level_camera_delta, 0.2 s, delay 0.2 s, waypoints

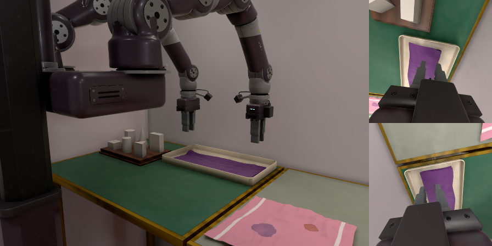R 252 234 933, 1 100 0, -63 1 -77, 26. L 15 235 1114, 0 100 0, 63 0 78, 26. Base. Camera 361, 0 19 98, 100 0 0

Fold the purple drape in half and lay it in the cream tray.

R440471429499500501500 L441471429500501501500 B500500500
